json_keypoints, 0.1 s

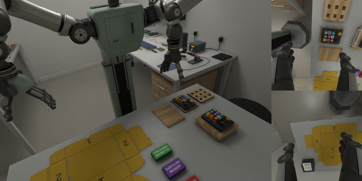R 420 -525 263, 0 0 -100, 0 100 0, 126, tips 0 -75 145, 23 74 147, 0 74 147, -23 74 147. L 401 154 173, 0 0 -100, 100 2 0, 126, tips 0 76 145, 23 -74 147, 0 -74 147, -23 -74 147. Base. Camera 998 -339 603, -76 33 -56, 46 88 -10
{"right": {"points": [420.2, -525.2, 382.6, 420.3, -598.2, 262.5, 420.2, -452.1, 262.7], "thumb": [0.0, -75.3, 145.1], "index": [23.0, 73.6, 146.7], "middle": [0.0, 73.6, 146.7], "ring": [-23.0, 73.6, 146.7]}, "left": {"points": [401.1, 154.6, 293.0, 474.5, 155.4, 173.2, 328.4, 153.0, 172.8], "thumb": [0.0, 75.6, 144.8], "index": [23.0, -74.0, 146.6], "middle": [0.0, -74.3, 146.7], "ring": [-23.0, -73.9, 146.7]}, "base": [0.0, 0.0, 0.000]}

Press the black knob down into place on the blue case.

{"done": true}
